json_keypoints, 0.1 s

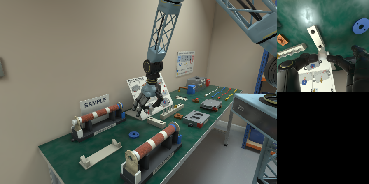R 503 -389 119, 2 -22 -97, 90 42 -8, 23, tips 0 -26 158, 30 98 175, 0 21 160, -30 99 175. Base. Camera 542 486 482, 4 -96 -28, -100 -4 0
{"arm": {"points": [500.3, -361.6, 236.1, 483.1, -397.6, 120.8, 522.4, -379.4, 117.5], "thumb": [0.0, -26.0, 158.2], "index": [30.3, 97.7, 174.6], "middle": [0.0, 20.7, 160.2], "ring": [-30.3, 98.5, 174.5]}, "base": [0.0, 0.0, 0.000]}

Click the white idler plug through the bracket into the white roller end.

{"arm": {"points": [520.3, -329.7, 249.3, 499.8, -365.1, 135.6, 524.4, -351.4, 130.5], "thumb": [0.0, -17.2, 153.9], "index": [30.3, 94.9, 176.3], "middle": [0.0, 6.9, 153.8], "ring": [-30.3, 94.5, 176.5]}}
